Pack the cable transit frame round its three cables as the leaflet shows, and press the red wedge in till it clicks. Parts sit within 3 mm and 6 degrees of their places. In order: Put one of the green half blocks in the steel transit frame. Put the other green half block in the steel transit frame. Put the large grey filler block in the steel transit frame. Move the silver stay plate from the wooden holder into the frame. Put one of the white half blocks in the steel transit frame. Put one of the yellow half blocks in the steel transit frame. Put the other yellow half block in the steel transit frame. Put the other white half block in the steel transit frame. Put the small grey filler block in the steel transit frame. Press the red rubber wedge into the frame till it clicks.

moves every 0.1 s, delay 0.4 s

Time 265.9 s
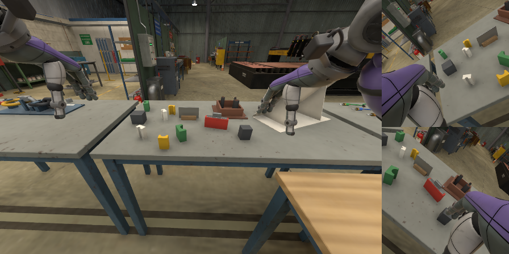C531 R550541327500600500491500600096t515488623i521606624m504606625r487607622e602543277 L426530325500600500509500400096t515512623i521394624m504394625r487393622e390537269 E495531

hold
R500498500 L500498500
R500493500e502491497 L500493500e500493499
R500486499e503482495 L500486499e501487498
R500480499e502477495 L500480499e501482498
R500477500e501475496 L500476500501500500500e502478499
R500471500501500500500e500472498 L500471500e503474500
R500475500e500477498 L500476500e503478500
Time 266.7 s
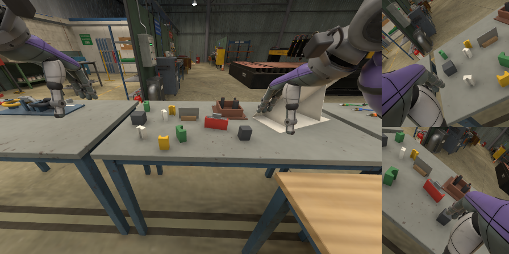C531 R550540327500600500491500600096t515488623i521606624m504606625r487607622e602542277 L426529326500600500509500400096t515512623i521394624m504394625r487393622e390537269 E495531

R500478499e500478498 L500478499e503480500
R500482500e500481497 L500482500e502483499
R500480500e500479497 L500480500e503480499
R500478500e500477497 L500478500e502479498
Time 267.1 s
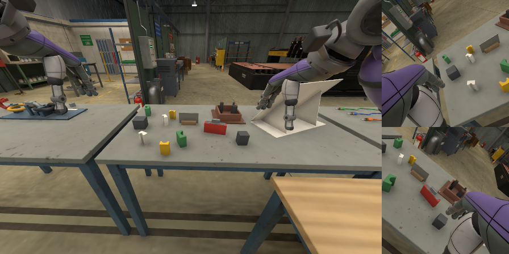C531 R550538329500600501491499600096t515488623i521606624m504606625r487607622e602539278 L426527328500600501509501400096t515512623i521394624m504394625r487393622e391535271 E495531

R500479500e500477496 L500478499e502479498
R500479500e500477496 L500479500e503480498
R500477500e500475496 L500477500e503478499
R500480500e500478496 L500480500e503481499
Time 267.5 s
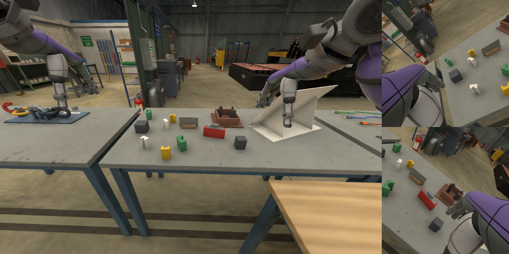C531 R550537331500600501491499600096t515488623i521606624m504606625r487607622e602538279 L426526330500600501508501400096t515512623i521394624m504394625r487393622e392535273 E495531

R500483500e501481495 L500484500e503484499
R500483500e500480495 L500483500e504484498
R500486500e501480493 L500486501e503485497
R500490501e502482492 L500491501e502488495
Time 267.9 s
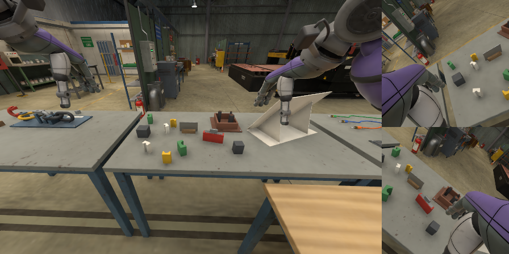C531 R550537334500600501491499600096t515488623i521606624m504606625r487607622e602537280 L425526332500600501509501400096t515512623i521394624m504394625r487393622e393536275 E495531

R500498502499500500500e502492495 L500498502499500500500
R500502501
hold
L500497499
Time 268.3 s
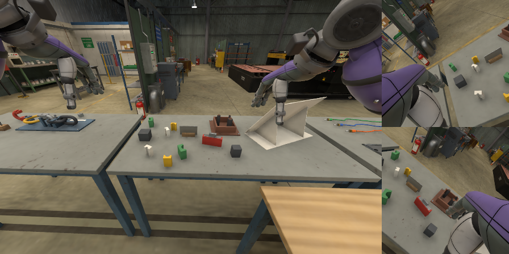C531 R549541337500600501491499600096t515488623i521606624m504606625r487607622e602539281 L425530336500600501509501400096t515512623i521394624m504394625r487393622e394539277 E495531

hold
L501500500
L510503504500504500500e500497500
L521507508500509500500e499494499
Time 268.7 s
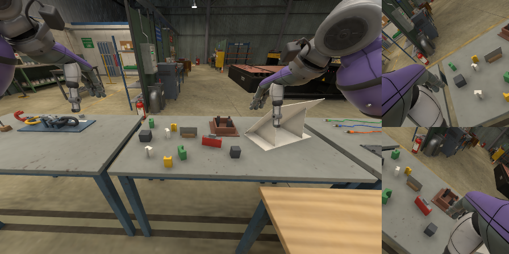C531 R549542338500600500491500600096t515488623i521606624m504606625r487607622e602539281 L425531336500600500509500400096t515512623i521394624m504394625r487393622e394539277 E495531

L533511511500514500500e501492501
L542515514500517500500e507494506
L547518516500519500500e514501512
L548518516501519499500
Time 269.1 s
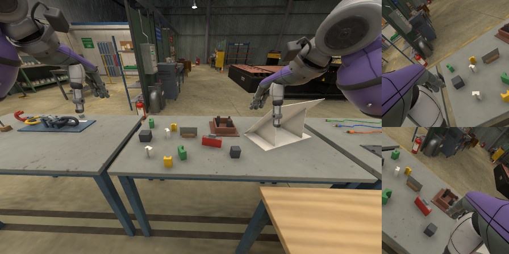C531 R549542338500600500491500600096t515488623i521606624m504606625r487607622e602539281 L430533338500600500502500400096t515512623i521394624m504394625r487393622e394538277 E495531

L548518516501519499500
R500499500 L548518516500519500500
L547518516500519500500
L548518517501519499500
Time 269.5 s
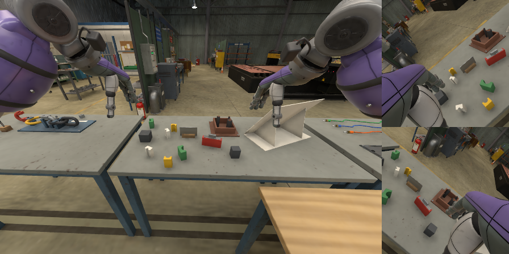C531 R549542338500600500491500600096t515488623i521606624m504606625r487607622e602539281 L449540345500600500475500403096t515512623i521394624m504394625r487393622e400538282 E495531

L549518517501519499500
L548518516500519500500
L547517516501519500500
L547517516501519499500
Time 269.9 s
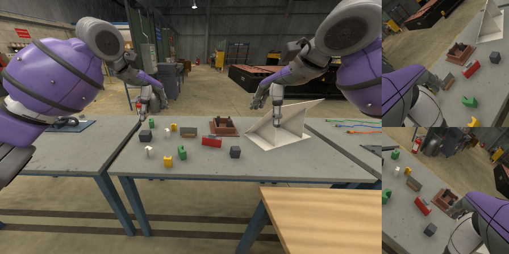C531 R549542338500600500491500600096t515488623i521606624m504606625r487607622e602539281 L470548352500600500448500414096t515512623i521394624m504394625r487393622e412542290 E495531

L547518516501519499500
L546517516501518500500
L540514514501516500500
L529510510501512500500e534486502
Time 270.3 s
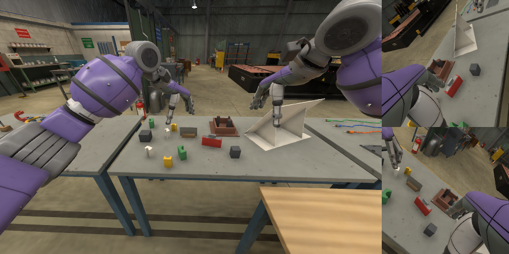C531 R549542338500600500491500600096t515488623i521606624m504606625r487607622e602539281 L491556360500600499425500434096t515512623i521394624m504394625r487393622e430543296 E495531

L517506506501507500500e520488500
hold
L500500500500500499500
hold
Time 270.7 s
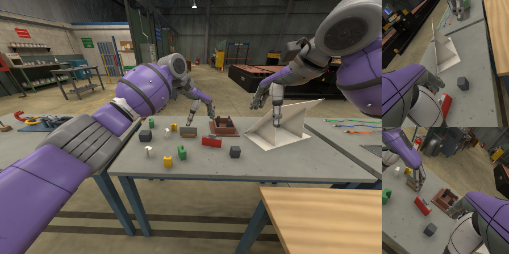C531 R549542338500600500491500600096t515488623i521606624m504606625r487607622e602539281 L508563365500600500411500454096t515512623i521394624m504394625r487393622e448539298 E495531

L500500500500500500500
B504500498
B512500493
L499500502 B523500486
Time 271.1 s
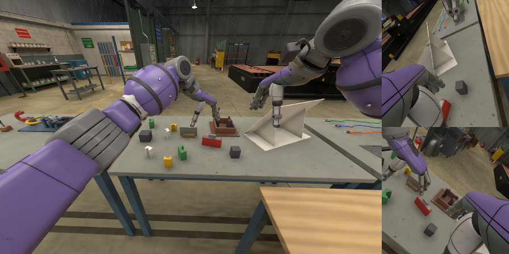C531 R549542338500600500491500600096t515488623i521606624m504606625r487607622e602539281 L510563366500600500411500455096t515512623i521394624m504394625r487393622e450538298 E495531

B534501480
B543501476
B551500471
B556500468
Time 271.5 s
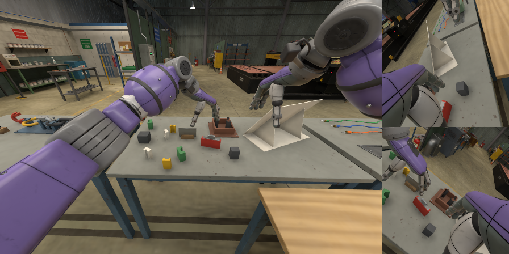C531 R549542338500600501491499600096t515488623i521606624m504606625r487607622e602539282 L510563366500600500411500455096t515512623i521394624m504394625r487393622e450538299 E495531

B562500464
B565499462
B567499461
B567499461
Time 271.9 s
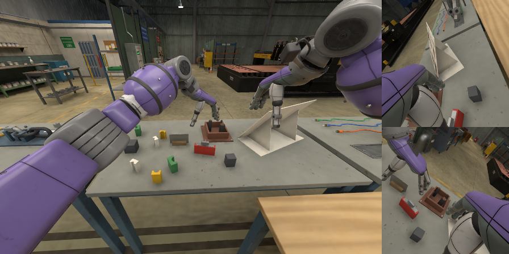C531 R549542338500600500491500600096t515488623i521606624m504606625r487607622e602539281 L510563366500600500411500455096t515512623i521394624m504394625r487393622e450538299 E495531

B565500462
B562500464
B557500467
B551500470
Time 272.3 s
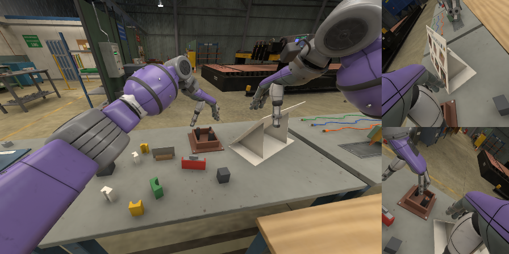C531 R549542338500600500491500600096t515488623i521606624m504606625r487607622e602539280 L510563366500600500411500455096t515512623i521394624m504394625r487393622e450538298 E495531

L501500500 B542500475
B534500480
B524500486
B515500492
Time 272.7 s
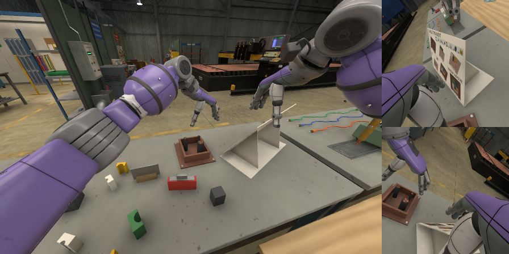C531 R549542338500600500491500600096t515488623i521606624m504606625r487607622e602539280 L510564366500600500411500455096t515512623i521394624m504394625r487393622e450538297 E495531

hold
hold
hold
hold
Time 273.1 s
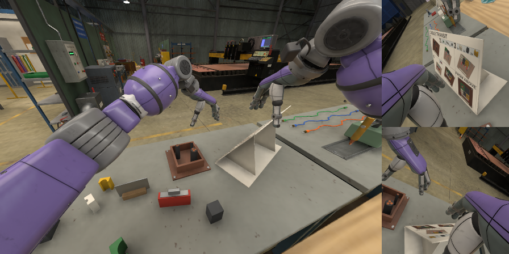C531 R549542338500600500491500600096t515488623i521606624m504606625r487607622e602539280 L510564366500600500411500455096t515512623i521394624m504394625r487393622e450538298 E495531

hold
hold
hold
hold
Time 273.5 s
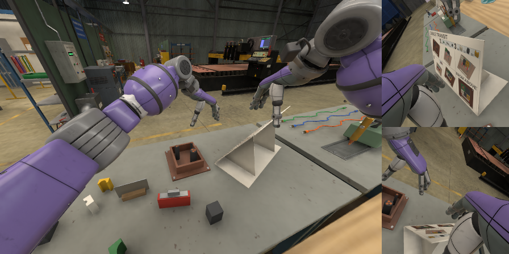C531 R549542338500600500491500600096t515488623i521606624m504606625r487607622e602539281 L510563366500600500411500455096t515512623i521394624m504394625r487393622e450538299 E495531

hold
hold
hold
Lr500504501
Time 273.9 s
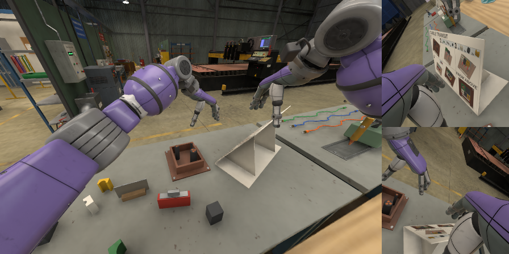C531 R549542338500600500491500600096t515488623i521606624m504606625r487607622e602539281 L510563366500600500411500455096t515512623i521394624m504394625r487393622e450538298 E495531

Li501500500m501500500r500524499
Li502500500m502500500r501558481
Li502500500r502559455
Lr503538450
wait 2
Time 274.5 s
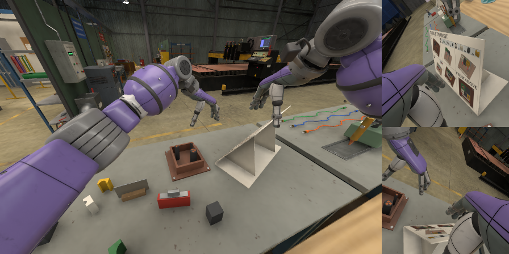C531 R549542338500600500491500600096t515488623i521606624m504606625r487607622e602539281 L510563366500600500411500455096t515512623i522395624m505394625r487423620e450538298 E495531

Lr500500495
L496501499500499500500t500496501i501507501m500504500r500499496
L484504497500495500500t500491501i501513501m500509500
L471507494500491500500t500489501i500507501m500512500
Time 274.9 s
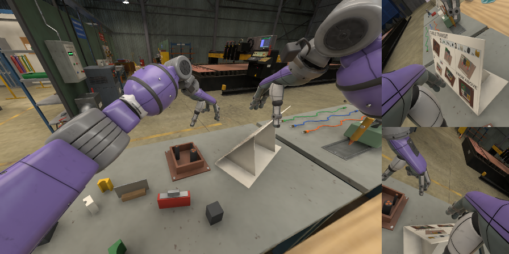C531 R549542338500600500491500600096t515488623i521606624m504606625r487607622e602539281 L510563366500600500411500455096t515512623i523394624m506394625r490461570e450538298 E495531

L459509491500488500500t500494500i500505500m500505500
L451511489500485500500t500495500i500503500m500505500
L448512489499484500500t500495501
L450512489499485500500t500498500i500499500m500501500
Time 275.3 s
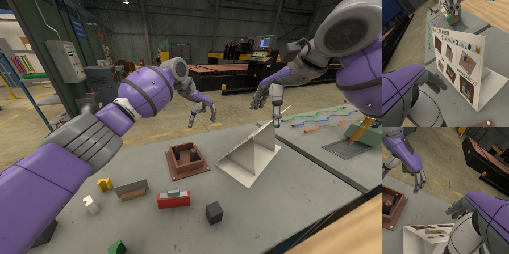C531 R549542338500600500491500600096t515488623i521606624m504606625r487607622e602539281 L503565365500600500414500449085t515504624i524405626m506402625r490460566e441542298 E495531

L451512489499485500500i500499500m500501500e457512481
L451512489499485500500i500500499e459509478
L449512490500485500500i500501500e461509476
L449512490500485500500
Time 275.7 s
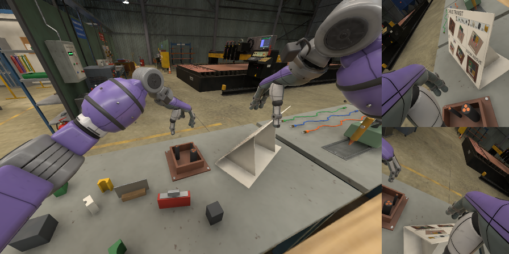C531 R549542338500600500491500600096t515488623i521606624m504606625r487607622e602539281 L481570360500600501428500430076t515498625i524408626m506407625r490460566e420551292 E495531

L449513489499484500500
L450511489499484500500
L449512489499485500500
L449512489500485500500
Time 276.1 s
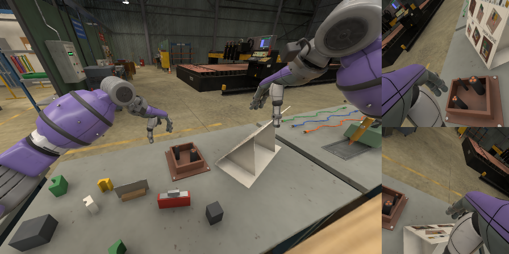C531 R549542338500600500491500600096t515488623i521606624m504606625r487607622e602539281 L459575355500600501447501415077t515499624i524407625m506407625r490460566e402556281 E495531

L449512489500484501500
L450512490500485501500
L449512489499485500500e479495471
L450512489499485500500
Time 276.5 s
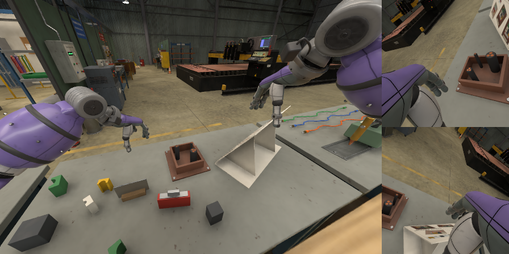C531 R549542338500600500491500600096t515488623i521606624m504606625r487607622e602539281 L436580350501600500468501405077t515499624i524408626m506407625r490460566e389558268 E495531

L449512489500484500500
L450512490500484500500
L449512489500485500500
L448512489500485500500
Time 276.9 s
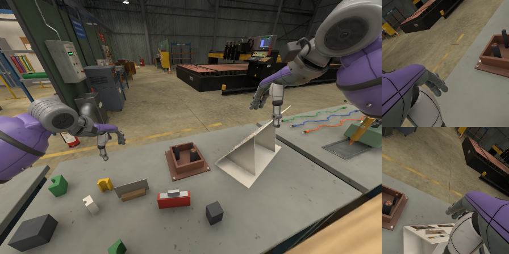C531 R549542338500600500491500600096t515488623i521606624m504606625r487607622e602539281 L414586345500600500491500400077t515499624i524408626m506407625r490460566e380557255 E495531

L449512489500484501500
L451512489500484501500
L449512489500484500500
L451513490500485500500
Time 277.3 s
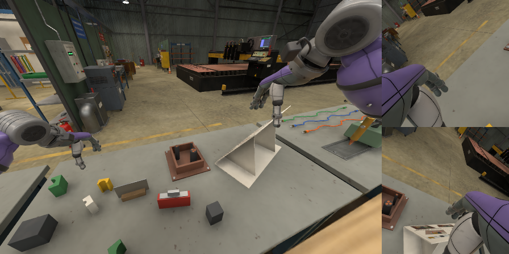C531 R549542338500600500491500600096t515488623i521606624m504606625r487607622e602539281 L392591340501600500515500401077t515499624i524408626m506407625r490460566e375555244 E495531

L451516490500485500500e497495491
L455518490500485501500
L465518492500487501500
L480517495500492500500
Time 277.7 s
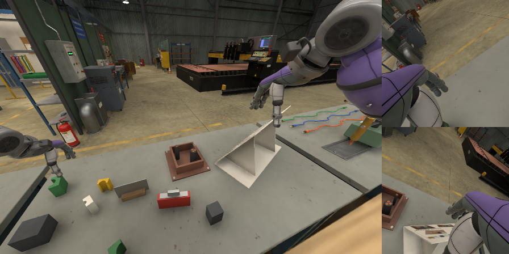C531 R549542338500600500491500600096t515488623i521606624m504606625r487607622e602539281 L369596335501600500538500408077t515499624i524408626m506407625r490460566e373553238 E495531

L491510498500496500500
hold
L501500501500500501500
hold
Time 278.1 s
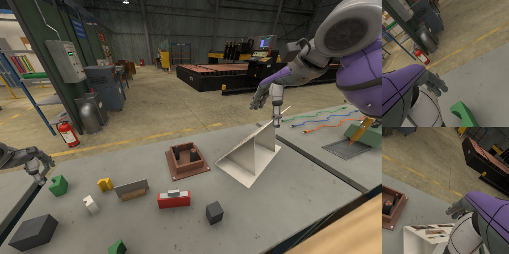C531 R549542338500600500491500600096t515488623i521606624m504606625r487607622e602539281 L354604332501600500554500416077t515499624i524408626m506407625r490460566e373553236 E495531

L500500500
L501504501
L506514504
L509523506
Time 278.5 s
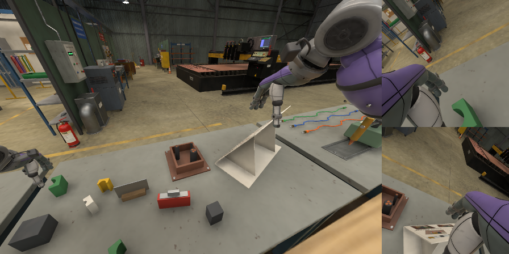C531 R549542338500600500491500600096t515488623i521606624m504606625r487607622e602539281 L354605332500600500555500417077t515499624i524408626m506407625r490460566e373553236 E495531

L506523504500499500500
L502518502
L500511500
L500507500
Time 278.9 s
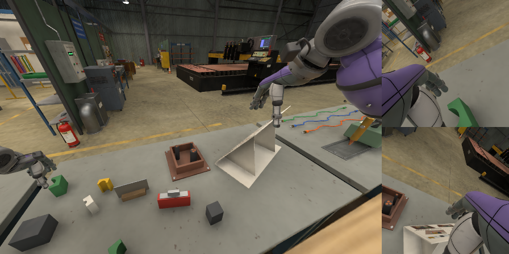C531 R549542338500600500491500600096t515488623i521606624m504606625r487607622e602539281 L356610334500600500555500417077t515499624i524408626m506407625r490460566e374556238 E495531

L500503500
hold
hold
Lt500498500m500501500
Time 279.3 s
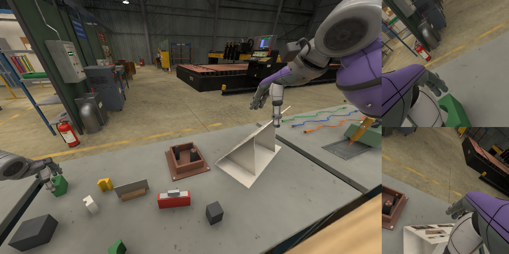C531 R549542338500600500491500600096t515488623i521606624m504606625r487607622e602539281 L356616334500600500556500417077t515499624i524408626m506407625r490460566e374558239 E495531

Lt500494500i500504500m500505500
hold
Lt500495500i500504500m501505500
Lt500495500i500504500m501505500
Lt500495500i500504500m500505500
Lt500495500i500504500m500505500
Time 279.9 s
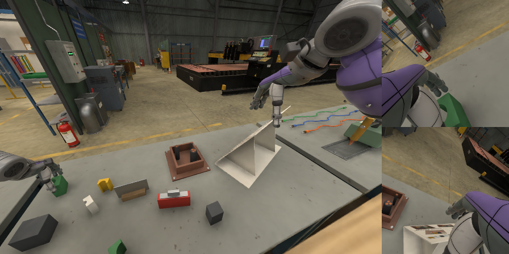C531 R549542338500600500491500600096t515488623i521606624m504606625r487607622e602539281 L356616334500600500556500417071t515496624i524410626m506410625r490460566e374558239 E495531

Lt500495500i500504500m500505500
Lt500501500i500505500m500501500
Li500505500
Lt500491500i500503500m500505499r500500499
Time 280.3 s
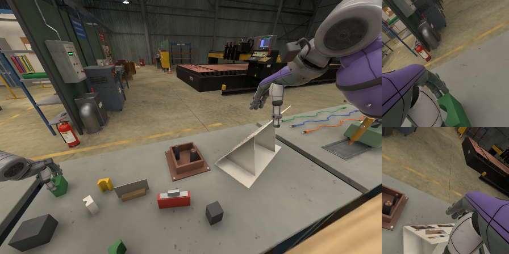C531 R549542338500600500491500600096t515488623i521606624m504606625r487607622e602539281 L356616334500600500556500417059t515490624i524415626m506416625r490460566e374558239 E495531

Lt501475497i499509499m500511498r500500497
Lt502463492i498515498m499517496
L500495500t503464491i498516498m499517496r500500497
L500488500t503464490i499519497m499520495r500500497
L503472501500505500500
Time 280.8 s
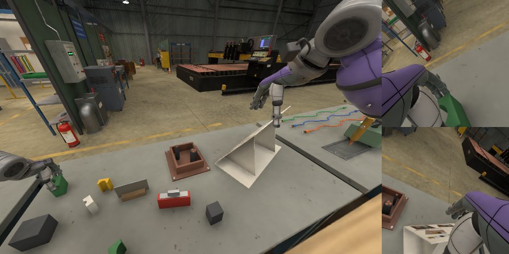C531 R549542338500600500491500600096t515488623i521606624m504606625r487607622e602539281 L356616334500600500556500417056t515489624i524418626m506418625r490460566e374558239 E495531

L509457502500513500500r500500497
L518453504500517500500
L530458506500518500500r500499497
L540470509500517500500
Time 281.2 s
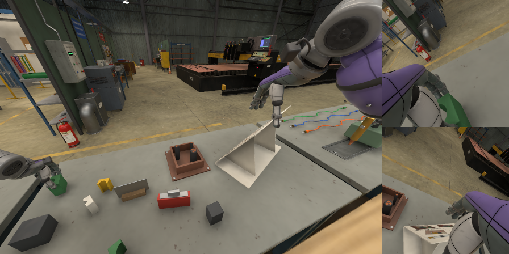C531 R549542338500600500491500600096t515488623i521606624m504606625r487607622e602539281 L356613334500600500555500417051t515485624i524419626m506419625r490460562e374556238 E495531

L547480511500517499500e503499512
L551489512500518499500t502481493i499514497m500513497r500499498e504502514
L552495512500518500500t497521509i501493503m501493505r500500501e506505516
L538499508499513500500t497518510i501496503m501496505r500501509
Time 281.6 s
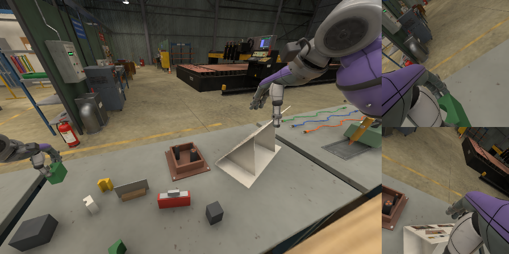C531 R549542338500600500491500600096t515488623i521606624m504606625r487607622e602539281 L366594336500600500533501406038t516477623i524424625m506424624r490459558e373552239 E495531

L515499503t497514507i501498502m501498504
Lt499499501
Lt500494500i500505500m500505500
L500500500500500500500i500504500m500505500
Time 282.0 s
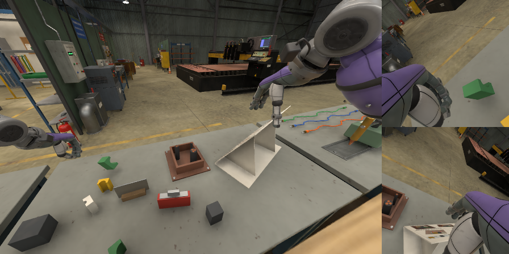C531 R549542338500600500491500600096t515488623i521606624m504606625r487607622e602539281 L388590341500600500507500400008t517459621i523436624m506437623r490459558e375554245 E495531

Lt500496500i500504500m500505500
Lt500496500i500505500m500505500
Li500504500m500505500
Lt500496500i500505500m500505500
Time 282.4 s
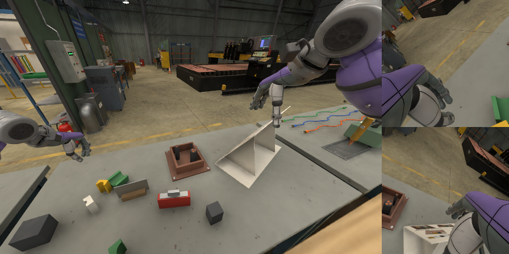C531 R549542338500600500491500600096t515488623i521606624m504606625r487607622e602539281 L390590342500600500505500400010t515463624i524438625m507439625r490460566e375554245 E495531

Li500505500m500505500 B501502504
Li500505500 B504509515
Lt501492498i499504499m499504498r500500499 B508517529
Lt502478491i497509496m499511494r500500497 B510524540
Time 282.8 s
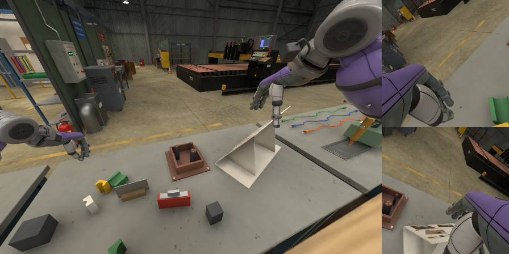C531 R549542338500600500491500600096t515488623i521606624m504606625r487607622e602539281 L390590342500600500505500400000t515459624i524443625m507445625r490460566e375554245 E495531

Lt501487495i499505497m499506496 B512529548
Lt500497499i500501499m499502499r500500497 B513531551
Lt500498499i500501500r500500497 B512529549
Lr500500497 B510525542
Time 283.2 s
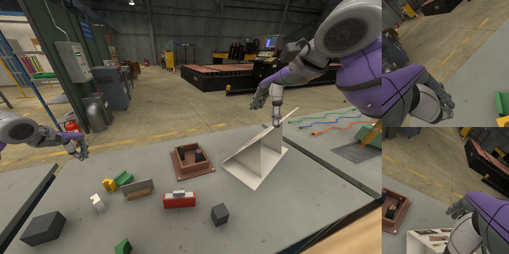C531 R549542338500600500491500600096t515488623i521606624m504606625r487607622e599539283 L390589341499600500505500400000t515457624i524448625m506449625r490459566e373554244 E495531

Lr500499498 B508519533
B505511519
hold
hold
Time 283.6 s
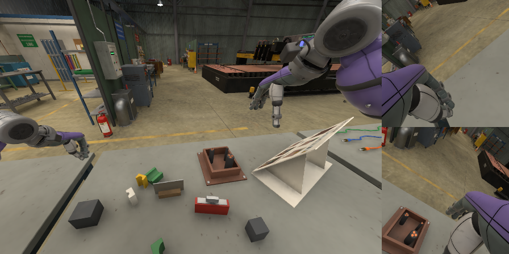C531 R549542338500600500491500600096t515488623i521606624m504606625r487607622e600539283 L390590341500600500505500400000t516456624i524447625m506449625r490459562e374554244 E495531

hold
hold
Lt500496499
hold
